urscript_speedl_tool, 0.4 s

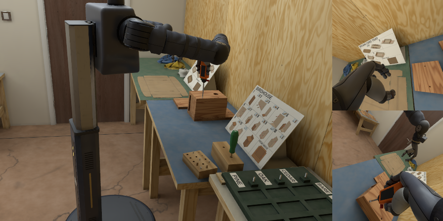R 230 419 1571, 6 100 6, -55 -2 83, 35, tips 2 19 122, 22 65 124, 5 72 124, -13 76 121, -28 68 109. L 94 435 1919, -5 100 -3, -74 -6 -67, 40, tips 15 -19 124, 24 -74 125, 7 -75 126, -10 -40 66, -22 -39 59. Base. Camera 723, 2 39 92, 100 -6 0

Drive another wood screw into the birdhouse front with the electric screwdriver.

speedl(in_tool([-0.001, -0.003, 0.009, 0.00, 0.00, 0.00]), a=5) # right
rq_move(203) # right
set_thumb([0.000, 0.000, 0.000]) # right
set_index([0.000, 0.000, 0.000]) # right
set_middle([0.000, 0.000, 0.000]) # right
set_ring([0.000, 0.000, 0.000]) # right
set_little([0.000, 0.000, 0.000]) # right
speedl(in_tool([0.000, 0.000, 0.000, 0.00, 0.00, 0.00]), a=5) # left
rq_move(150) # left
set_thumb([0.000, 0.000, 0.000]) # left
set_index([0.000, 0.000, 0.000]) # left
set_middle([0.000, 0.000, 0.000]) # left
set_ring([0.000, 0.000, 0.000]) # left
set_little([0.000, 0.000, 0.000]) # left
set_base([0.000, 0.000, 0.000])
